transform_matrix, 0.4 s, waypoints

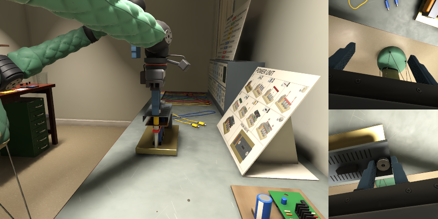R 793 -72 949, 0 0 -100, -2 -100 0, 32. L 672 314 1105, 0 0 -100, 0 -100 0, 110. Camera 841 -711 1107, -4 97 -24, 100 4 1
right matrix: 1.000 -0.020 0.003 0.793 -0.020 -1.000 0.000 -0.072 0.003 0.000 -1.000 0.949; gripper: 0.032
left matrix: 1.000 0.000 -0.003 0.672 0.000 -1.000 0.000 0.314 -0.003 0.000 -1.000 1.105; gripper: 0.110

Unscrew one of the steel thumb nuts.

right matrix: 0.604 -0.797 -0.002 0.793 -0.797 -0.604 -0.002 -0.073 0.001 0.002 -1.000 0.949
left matrix: 1.000 0.000 -0.002 0.672 0.000 -1.000 0.001 0.314 -0.002 -0.001 -1.000 1.105
